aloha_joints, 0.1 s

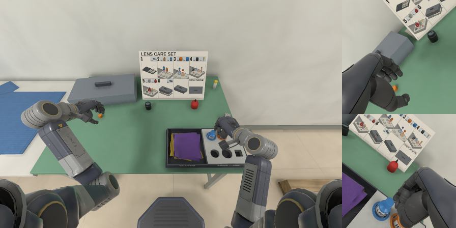R joints 22 -6 -2 119 31 -68 -30, 448 -219 945, 28 15 -95, 93 18 31, 0, tips 21 45 80, 17 48 124, 6 43 74, -10 40 66, -23 38 60. L joints 17 24 18 108 -157 97 144, 484 339 1003, 14 -2 -99, -98 17 -14, 40, tips 15 -19 124, 21 -74 125, 4 -74 125, -12 -75 122, -28 -77 109. Torso joints 644. Base. Head 0 52. Camera 108 0 1498, 62 0 -78, 0 -100 0
[0.305, 0.426, 0.312, 1.878, -2.733, 1.684, 2.514, 0.41, 0.015, -0.019, 0.124, 0.021, -0.074, 0.125, 0.004, -0.074, 0.125, -0.012, -0.075, 0.122, -0.028, -0.077, 0.109, 0.387, -0.099, -0.036, 2.081, 0.546, -1.179, -0.517, 0.00, 0.021, 0.045, 0.080, 0.017, 0.048, 0.124, 0.006, 0.043, 0.074, -0.010, 0.040, 0.066, -0.023, 0.038, 0.060, 0.644, 0.000, 0.000, 0.000, 0.000, 0.900]

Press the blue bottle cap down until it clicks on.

[0.305, 0.426, 0.312, 1.878, -2.733, 1.684, 2.514, 0.41, 0.015, -0.020, 0.124, 0.021, -0.074, 0.125, 0.004, -0.074, 0.125, -0.012, -0.076, 0.122, -0.028, -0.078, 0.109, 0.389, -0.119, -0.031, 2.065, 0.574, -1.151, -0.549, 0.00, 0.021, 0.044, 0.080, 0.017, 0.048, 0.124, 0.006, 0.043, 0.075, -0.010, 0.040, 0.067, -0.022, 0.038, 0.060, 0.644, 0.000, 0.000, 0.000, 0.002, 0.898]
